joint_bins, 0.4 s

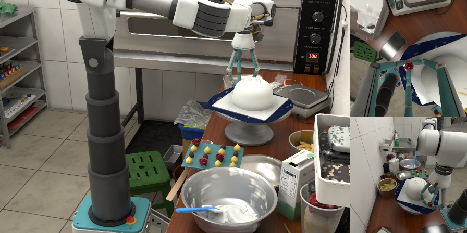R joints 77 7 -92 74 -102 83 -34, 501 118 949, 0 0 -100, 19 -98 0, 26, tips 0 -18 200, 17 10 200, -17 10 200. Torso joints 496. Base. Camera 475 -1476 1628, -12 88 -46, 99 13 -1

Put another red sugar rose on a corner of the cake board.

130 128 129 130 129 130 129 44 128 127 128 129 128 128 128 128 128 128 128 128 128
